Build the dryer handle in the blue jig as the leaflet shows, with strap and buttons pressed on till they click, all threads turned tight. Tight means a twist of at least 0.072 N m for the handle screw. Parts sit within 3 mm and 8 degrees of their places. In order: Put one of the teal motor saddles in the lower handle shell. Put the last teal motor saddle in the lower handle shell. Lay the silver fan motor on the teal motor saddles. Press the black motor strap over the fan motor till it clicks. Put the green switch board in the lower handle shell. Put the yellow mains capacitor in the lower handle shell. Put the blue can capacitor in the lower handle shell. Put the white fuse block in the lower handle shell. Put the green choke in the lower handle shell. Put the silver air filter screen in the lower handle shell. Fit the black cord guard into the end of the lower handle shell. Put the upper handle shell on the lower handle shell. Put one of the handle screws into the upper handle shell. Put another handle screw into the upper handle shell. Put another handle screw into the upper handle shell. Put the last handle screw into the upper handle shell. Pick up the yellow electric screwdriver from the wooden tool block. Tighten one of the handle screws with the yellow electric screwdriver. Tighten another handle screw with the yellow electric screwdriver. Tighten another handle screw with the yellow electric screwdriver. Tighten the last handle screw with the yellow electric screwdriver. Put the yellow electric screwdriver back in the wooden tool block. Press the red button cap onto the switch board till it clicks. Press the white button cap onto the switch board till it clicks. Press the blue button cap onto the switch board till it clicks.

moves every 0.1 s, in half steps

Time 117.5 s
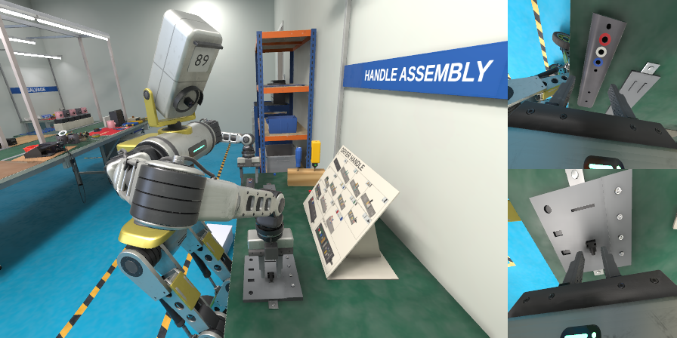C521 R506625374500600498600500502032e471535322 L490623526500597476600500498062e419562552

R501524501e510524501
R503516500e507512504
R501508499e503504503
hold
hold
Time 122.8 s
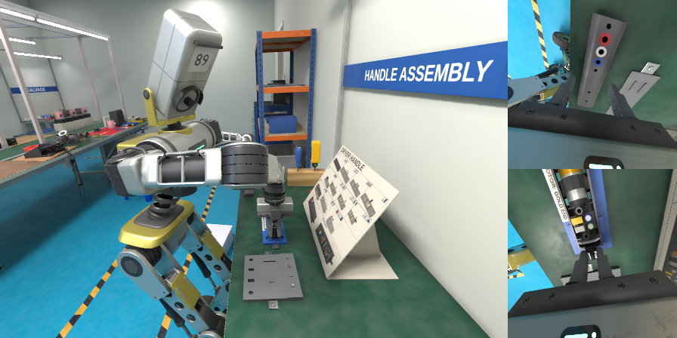C521 R513623416499600500600501500017e495538353 L490623526500597476600500498062e419562552

hold
R500502500
R500498500
R500496500
R499496499
hold
R500502500
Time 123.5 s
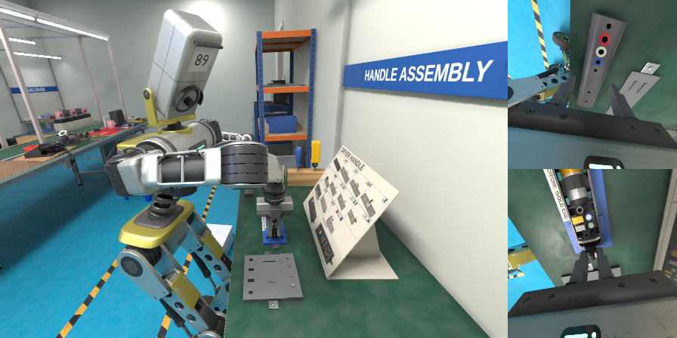C521 R512623416499600500600501500017e495537353 L490623526500597476600500498062e419562552

R500506500
R500508500
hold
hold
hold
R500506500 L500510500
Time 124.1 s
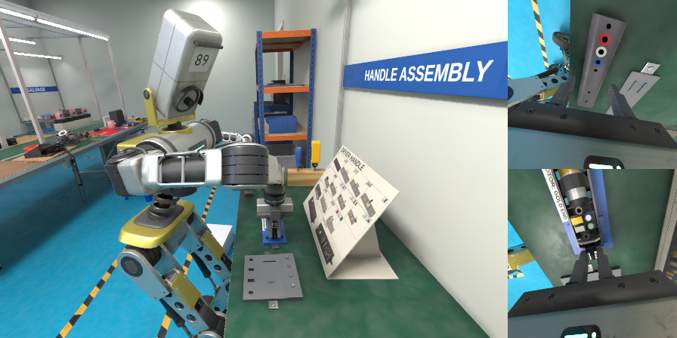C521 R512624416499600500600501500017e495538353 L490624526500597476600500498062e419562552

R500510500 L500522500e506488506
R500512500 L500528500e508482509
R500512500 L500526500e510486507
L501520499e507496504
R500502500500500500510 L500514500e504500501
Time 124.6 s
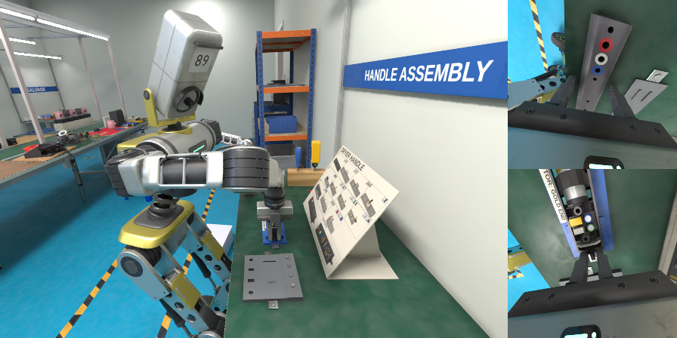C521 R512626416499600500600501500018e495540353 L490630526499597476600500498062e421560554

R500500500500500500506 Le501496501
hold
hold
hold
L501500499500500500474
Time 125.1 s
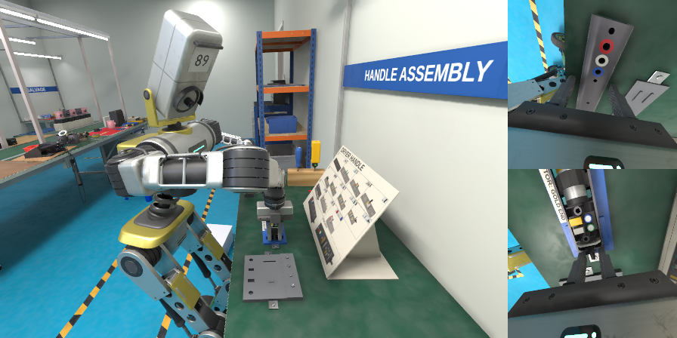C521 R512626416499600500600501500023e495540353 L490630526499597476600500498059e422559554

hold
L500500500
hold
R500488500
R500466500
R500438497 L500500500500500500490
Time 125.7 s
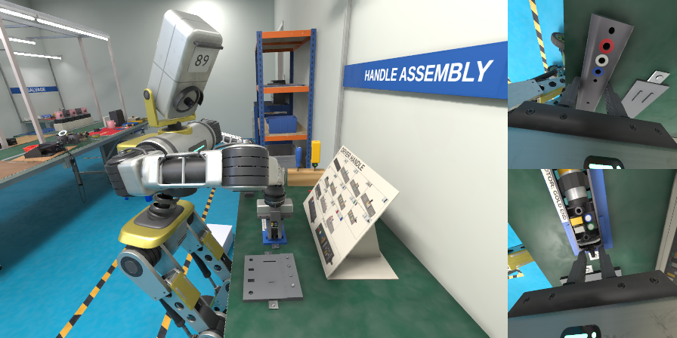C521 R512623416499600500600501500023e495538353 L490630526499597476600500498043e422559554

R497414494
R492406480e472442469
R482412459500502500500
R472432435
R464460415500504500500
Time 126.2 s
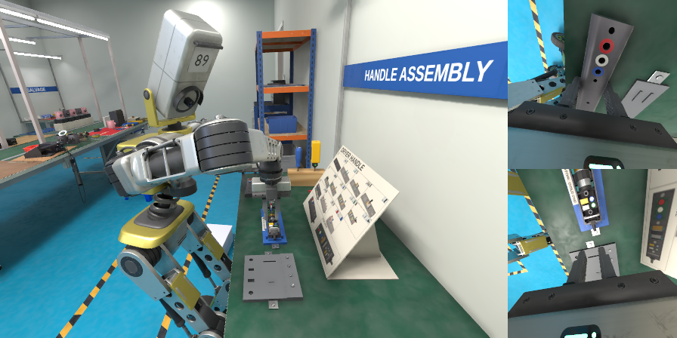C521 R509601407500600500600500499023e486525342 L490630526499597476600500498043e422559554

R461482404500504500500
R460492402499504501500
R460496402499504501500e416502423
R458496401500506500500
R458496401500506500500
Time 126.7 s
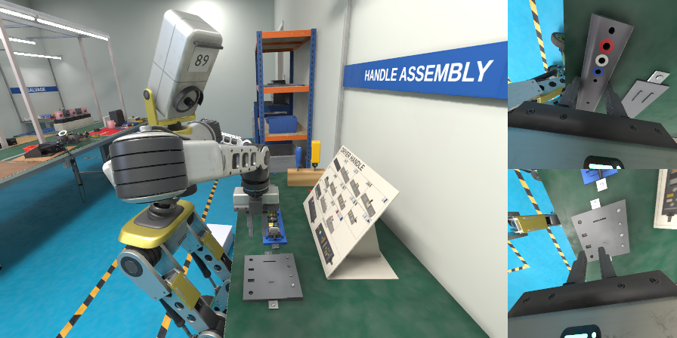C521 R498598381500600501600500495023e463526319 L490630526499597476600500498043e422559554

R460498399499504501500
R460498399499504501500
R460496399499504501500
R458496401499504501500
R461496401497506500500
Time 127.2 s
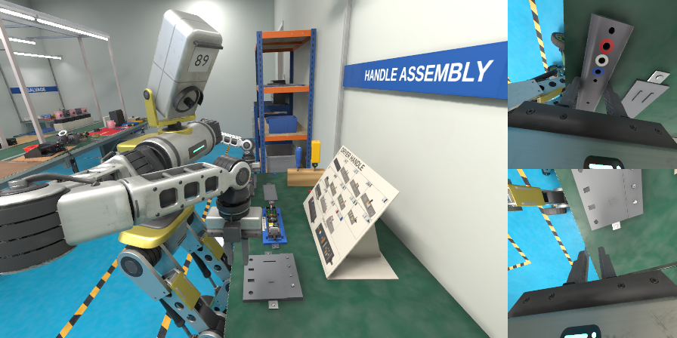C521 R486597354500600501600500491023e432538306 L490630526499597476600500498043e422559554

R467504415
R478516440
R489518466499502501500
R494510486
R499502496
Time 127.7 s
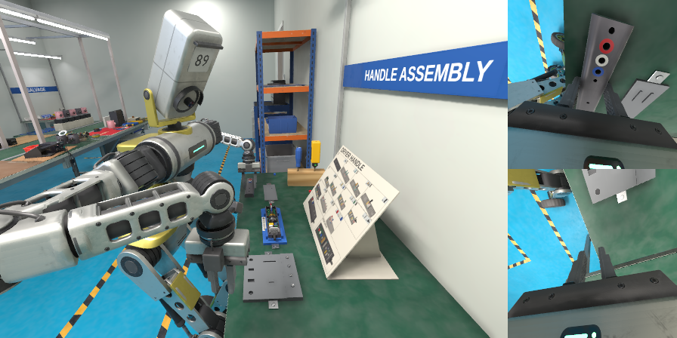C521 R481600341500600500599500488023e418546306 L490630526499597476600500498043e422559554

hold
hold
hold
L500476500
L501452499e490498496
L507436487e500498500
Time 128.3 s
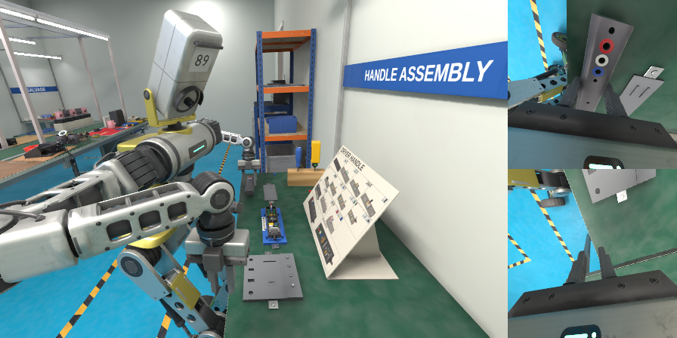C521 R481600341500600500599500488023e418546306 L490625526500597476600500498043e421558554

L519432470e518498510
L536450445e555498524
L550472425e585498534
L557484413e613492535
L557488410e623490528
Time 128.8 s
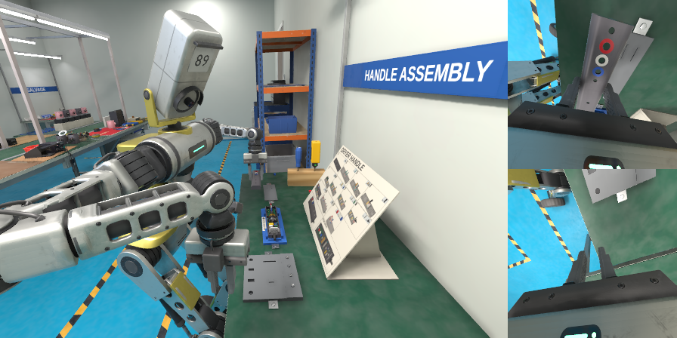C521 R481600341500600500599500488023e418546306 L500614510499597476600500498043e438557560

L551490407499498499500
L544492406
L535490401
L527490400
L519490397
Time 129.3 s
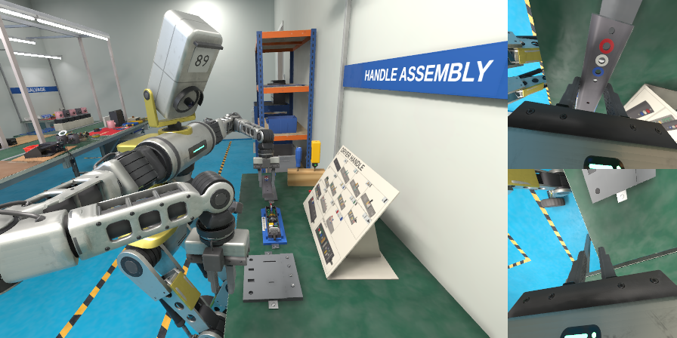C521 R481600341500600500599500488023e418546306 L511611485500597476600500499043e474551559

L512490395500498500500
L506490395e621464437
L503490395497498500500e612464420
L502490394e602468413
L502496397
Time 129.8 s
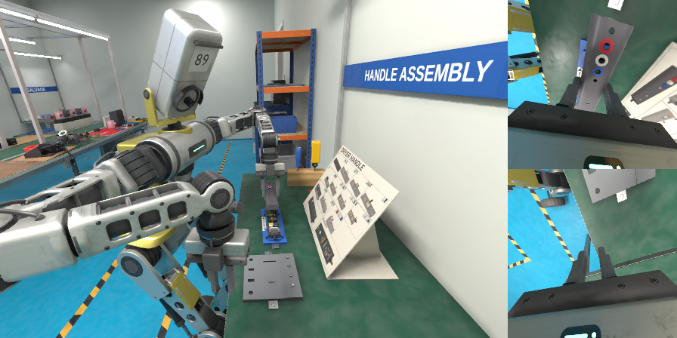C521 R481599341500600500599500488023e418546306 L512609456500597476600500500043e506542540

L502520414
L502544436
L500554466
L500548489
L500528500
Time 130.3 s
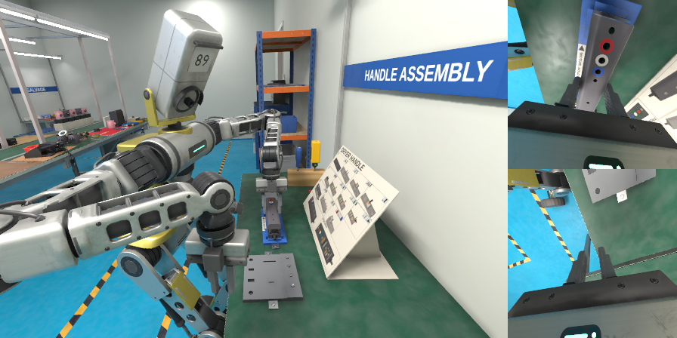C521 R481600341500600500599500488023e418546306 L513619442500597476600500500043e518545524

L500510503
hold
hold
hold
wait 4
L500504503496500501500
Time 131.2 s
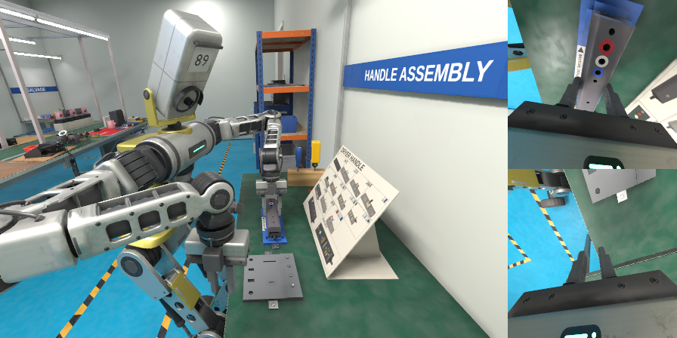C521 R481600341500600500599500488023e418546306 L513619442500597476600500500043e519546524

L501504504493500501500
L501506504494500500500
L500508503
L499510501
L500508503
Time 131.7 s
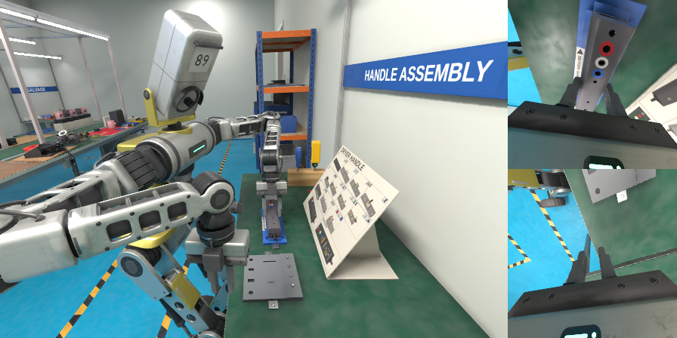C521 R481600341500600500599500488023e418546306 L513621442500596473600500500043e518547526

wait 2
L500500500
hold
L500502500
L500506500
L500510500
hold
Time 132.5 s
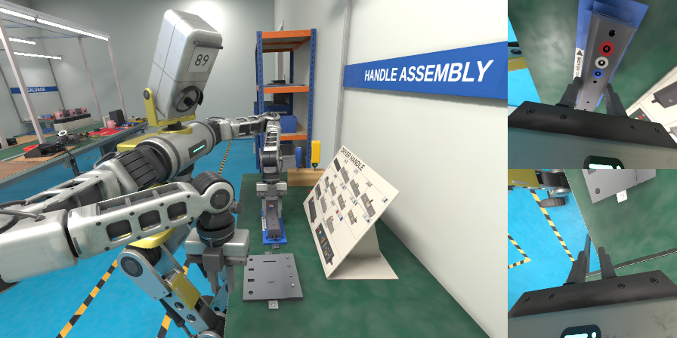C521 R481599341500600500599500488023e418546306 L513622442500596472600500500043e517548526

L500506503501500499510
L500506503503500500509
L500498500
L500476500e500482497
L501452496e499468501
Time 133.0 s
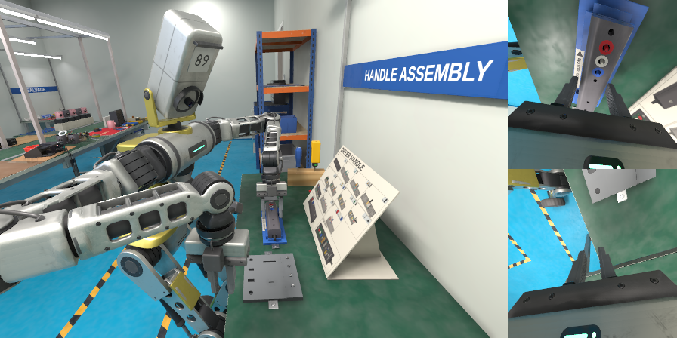C521 R481600341500600500599500488023e418546306 L513621442500596473600500500052e517547526

L503436480504500499500e509460480
L506434458508500500500e524458448
L512462429513500501500e540468407
L515496410514500500500e545484377
L513516400517500500500e538498362
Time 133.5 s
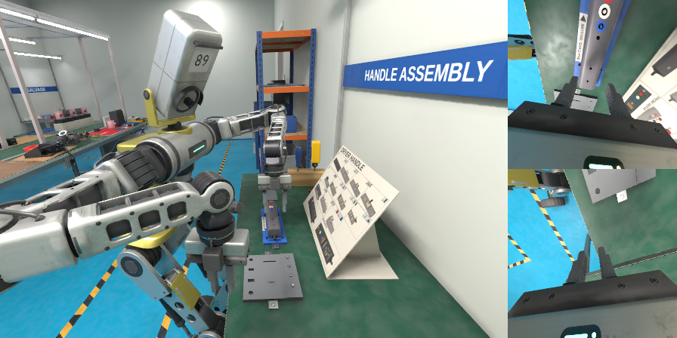C521 R481600341500600500599500488023e418546306 L515610428500598481600500500052e524539508

L515518398517500500469e525506366
L515518398516500499500e511508369
L515520401514500500500e498510373
L513528408514500500500e489524384
L512538421513500499500e482530397
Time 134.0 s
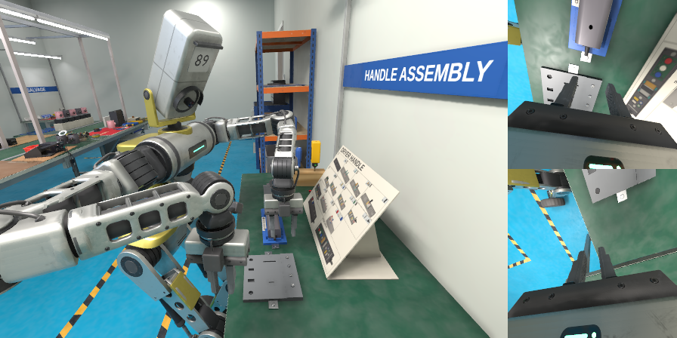C521 R481600341500600500599500488023e418546306 L518615402499600497600501500052e526542473

L509548449507500499500
L506548477
L503530494
L500512500
hold
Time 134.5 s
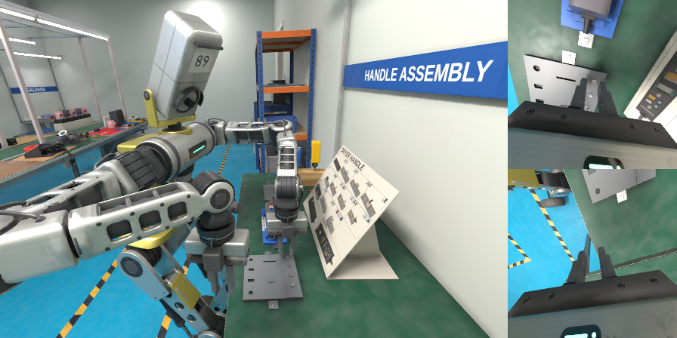C521 R481599341500600500599500488023e418546306 L519624395500600500600500500021e524548463

hold
hold
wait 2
L506510500
L508520500
L506520500
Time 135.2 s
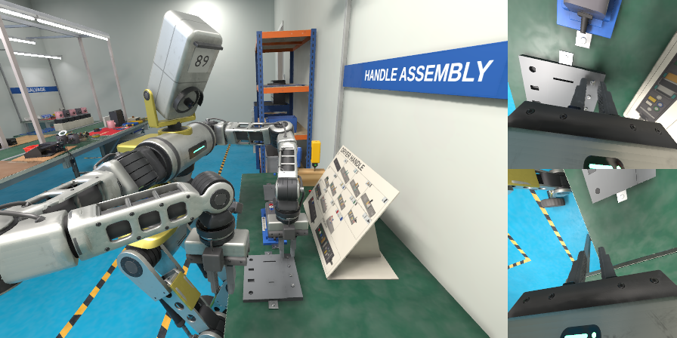C521 R481600341500600500599500488023e418546306 L520627395500600500600500500021e524549463

L501514499
hold
hold
L500500500500500500486
hold
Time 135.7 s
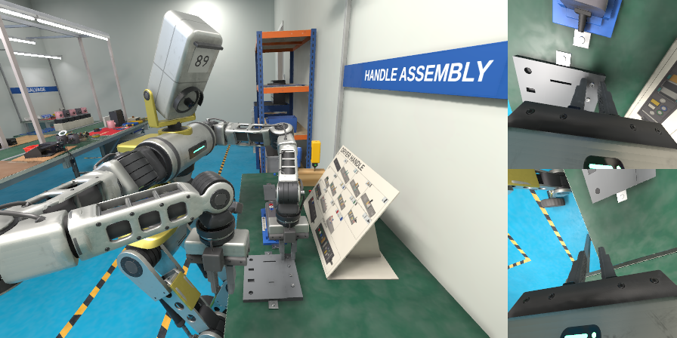C521 R481600341500600500599500488023e418546306 L521628395500600500600500500019e524550463

hold
hold
hold
L500500500500500500497
L500500500500500500505
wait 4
L500476500
L499452501
L497432508
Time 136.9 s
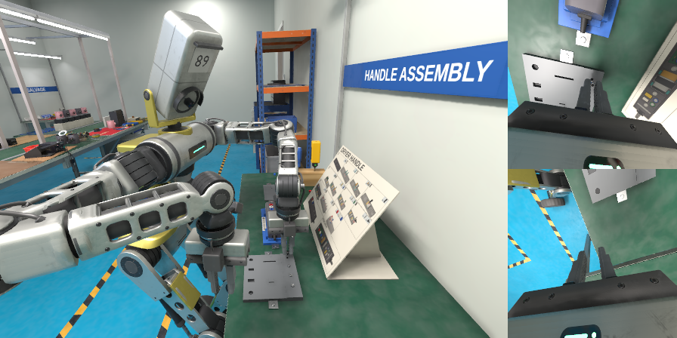C521 R481600341500600500599500488023e418546306 L520622395500600500600500500008e524548464

L497426523e506454525
L495440552e510452552
L491462582
L487482600
L487488606
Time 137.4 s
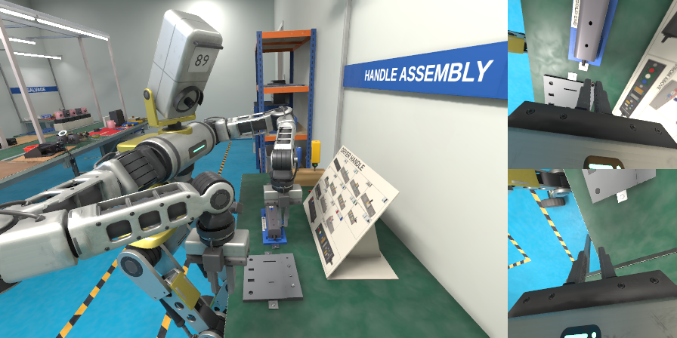C521 R481600341500600500599500488023e418546306 L518610414500600499600500500008e527538481

L488494607
L488494607e490486600
L487494609e481488603
L487494609e473492606
L487494609e463498607
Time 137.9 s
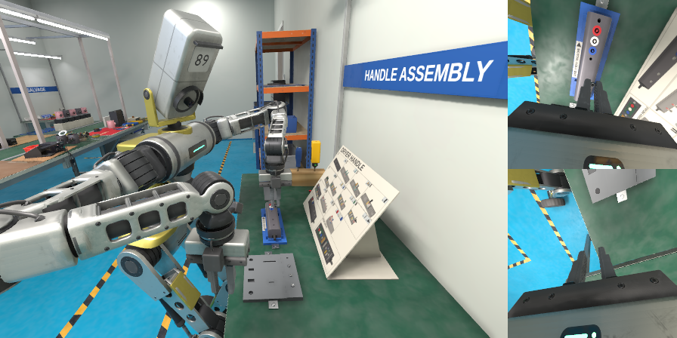C521 R481600341500600500599500488023e418546306 L515608442500600499600500500008e523535509

L488496607e453502609
L490508600
L491524588
L491540557
L496546527
